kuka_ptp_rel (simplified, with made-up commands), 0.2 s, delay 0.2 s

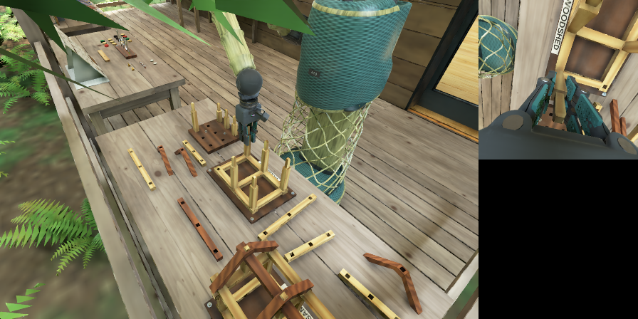R joints 125 16 49 108 -61 -56 -11, 668 29 123, 1 0 -100, 99 -15 1, 19. Torso joints 592. Base. Camera 1229 565 743, -50 -52 -69, -72 70 0

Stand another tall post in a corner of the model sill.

PTP_REL {A1 0.39, A2 0.09, A3 0.12, A4 0.17, A5 0.24, A6 -0.18, A7 -0.02}
GRIP(38.4)
